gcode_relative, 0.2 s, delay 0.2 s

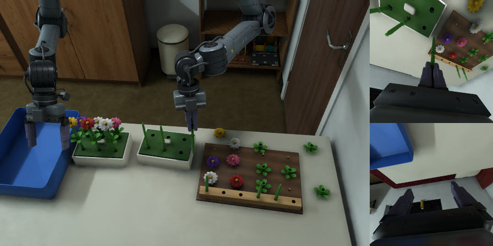R 450 -219 1041, 57 0 -82, 0 100 0, 94. L 310 197 999, 33 9 -94, -24 97 0, 8. Base. Camera 964 294 1787, -64 -12 -76, -12 99 -5

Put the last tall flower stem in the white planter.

T2 G91 G1 X-2.4 Y-12.5 Z-5.4 A0.1 B-0.1 C-1.5 S7.3
